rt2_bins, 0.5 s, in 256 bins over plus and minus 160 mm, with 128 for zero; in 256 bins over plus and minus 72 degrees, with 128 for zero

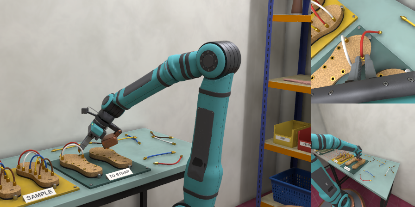R 540 197 71, 32 52 -79, 86 -50 2, 10. Camera -980 1003 627, 77 -61 -21, -62 -79 1

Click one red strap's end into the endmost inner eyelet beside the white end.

0 128 128 117 130 128 128 254
